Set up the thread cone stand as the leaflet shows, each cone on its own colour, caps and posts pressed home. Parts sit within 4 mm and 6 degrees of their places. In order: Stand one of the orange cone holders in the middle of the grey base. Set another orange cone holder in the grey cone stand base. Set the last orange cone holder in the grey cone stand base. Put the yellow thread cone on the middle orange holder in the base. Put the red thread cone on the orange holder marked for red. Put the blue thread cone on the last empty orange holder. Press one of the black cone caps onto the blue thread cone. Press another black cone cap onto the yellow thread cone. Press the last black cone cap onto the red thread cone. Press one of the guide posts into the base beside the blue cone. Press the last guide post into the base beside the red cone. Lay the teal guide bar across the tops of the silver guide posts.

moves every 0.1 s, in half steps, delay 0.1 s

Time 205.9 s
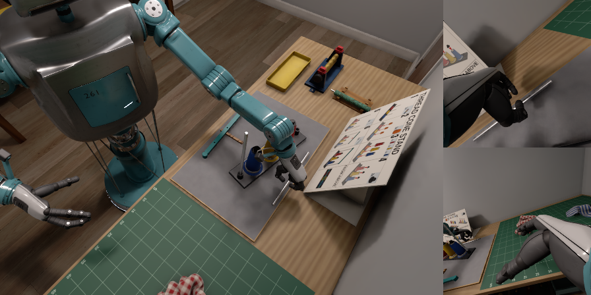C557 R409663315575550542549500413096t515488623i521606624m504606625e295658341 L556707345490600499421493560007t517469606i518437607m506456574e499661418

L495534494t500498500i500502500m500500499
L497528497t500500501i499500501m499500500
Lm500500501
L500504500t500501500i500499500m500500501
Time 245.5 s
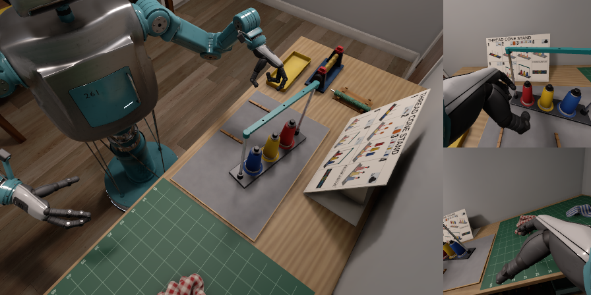C557 R409663315575550542549500413096t515488623i521606624m504606625e295658341 L540662414488582444402500521039t515490615i515415616m506457574e491676487

hold
hold
hold
hold
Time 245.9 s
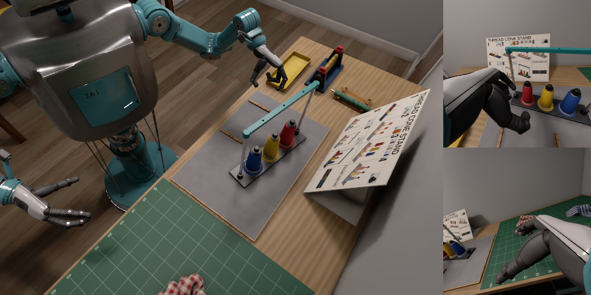C557 R409663315575550542549500413096t515488623i521606624m504606625e295658341 L540662414488582444402500521039t515490615i515415616m506457574e491676487

done
